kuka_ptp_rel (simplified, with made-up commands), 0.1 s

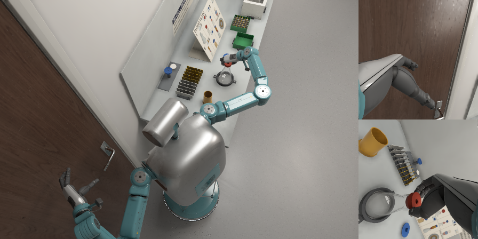R joints 95 121 -81 87 128 -64 -86, 300 -669 983, 27 -28 -92, 79 61 5, 39, tips 11 16 124, 23 70 125, 4 70 125. L joints 108 129 -22 112 137 -80 50, 204 407 1327, 57 -60 -56, -82 -45 -34, 96, tips 15 12 123, 21 -106 124, 4 -106 125. Torso joints 224. Base. Camera -261 260 2262, 35 -29 -89, -70 -71 -5

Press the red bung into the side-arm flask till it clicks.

R: PTP_REL {A1 -0.21, A2 0.09, A3 0.71, A4 0.09, A5 -0.09, A6 -0.39, A7 0.37}
R: GRIP(24.2)
L: PTP_REL {A1 0.06, A2 0.01, A3 -0.06, A4 -0.06, A5 0.01, A6 -0.05, A7 -0.06}
